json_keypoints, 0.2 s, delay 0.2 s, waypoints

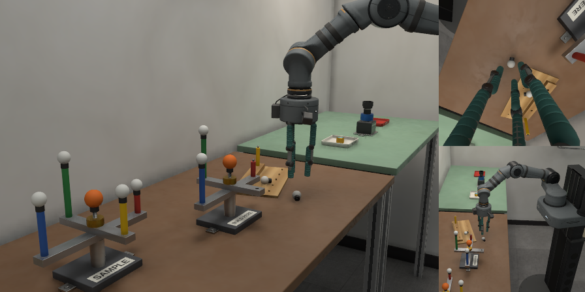R 513 -94 883, 0 1 -100, 41 91 1, 41. Base. Camera 327 1143 1253, 30 -92 -24, -95 -31 0
{"arm": {"points": [513.2, -94.4, 1002.8, 500.4, -121.2, 882.6, 525.5, -65.9, 883.0]}, "base": [0.0, 0.0, 0.000]}

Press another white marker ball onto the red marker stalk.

{"arm": {"points": [513.3, -93.6, 990.3, 488.1, -110.4, 870.3, 538.0, -75.7, 870.3]}, "base": [-0.3, 0.1, 0.000]}
